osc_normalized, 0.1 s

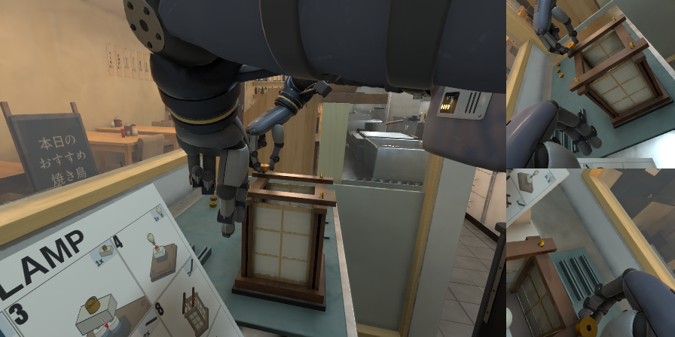R 484 -70 240, -1 -1 -100, 93 37 -2, 17, tips 14 30 124, 23 61 126, 6 63 125, -10 43 56, -22 42 51. L 521 229 244, 0 0 -100, 0 100 0, 20, tips 15 -29 124, 24 -65 125, 6 -64 125, -10 -40 66, -21 -39 60. Base. Camera 482 520 380, 4 -97 -24, -100 -5 2

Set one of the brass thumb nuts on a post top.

[0.003, -0.002, 0.000, -0.008, 0.006, -0.297, 0.95, 0.000, 0.000, 0.000, 0.000, 0.000, 0.000, 0.000, 0.000, 0.000, 0.000, 0.000, 0.000, 0.000, 0.000, 0.000, 0.000, 0.000, 0.000, 0.000, 0.000, 0.000, 0.57, 0.000, 0.000, 0.000, 0.000, 0.000, 0.000, 0.000, 0.000, 0.000, 0.000, 0.000, 0.000, 0.000, 0.000, 0.000, 0.000, 0.000, 0.000]
